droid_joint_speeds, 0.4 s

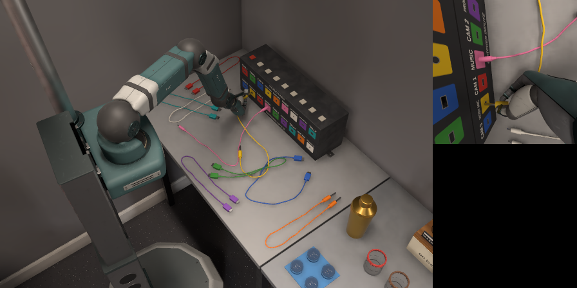R joints -30 87 75 -21 159, 631 330 53, 70 66 -27, -4 -35 -94, 2, tips 14 34 124, 16 59 126, 7 44 67. Torso joints 929. Base. Camera -37 -884 1497, 24 57 -78, 89 -46 -6

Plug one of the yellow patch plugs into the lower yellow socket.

[-0.02, -0.03, 0.09, -0.06, 0.01, 1.00, -0.001, 0.011, -0.002, 0.001, -0.008, -0.002, 0.000, 0.003, -0.008, 0.000, 0.000, 0.000, 0.000]
